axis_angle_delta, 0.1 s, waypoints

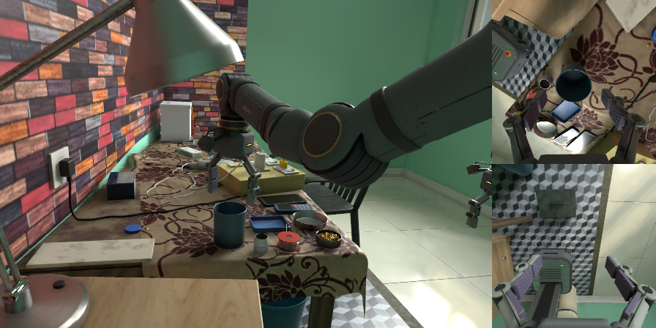R 532 -216 25, 0 0 -100, 0 -100 0, 106. L 558 467 115, -1 0 -100, 71 71 0, 94. Camera -125 574 381, 94 -19 -27, -18 -98 5

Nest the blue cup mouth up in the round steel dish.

right position: 0.0 0.0 0.0; rotation: 0.73 -0.68 -0.04 0.1
left position: 0.0 0.1 0.0
